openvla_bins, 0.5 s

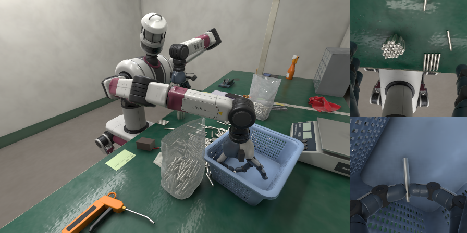R 210 194 571, 9 87 48, 99 -3 -15, 2, tips 0 -12 129, 23 93 137, 0 8 131, -23 91 138. L 25 -107 893, 3 87 49, -56 42 -72, 126, tips 0 76 145, 23 -74 147, 0 -74 147, -23 -74 147. Camera 492, -3 -87 -49

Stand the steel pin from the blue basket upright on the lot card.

132 133 135 128 128 128 0 128 128 128 128 128 128 128 128 128 128 128 128 128 128 128 128 128 128 255 128 128 128 128 128 128 128 128 128 128 128 128
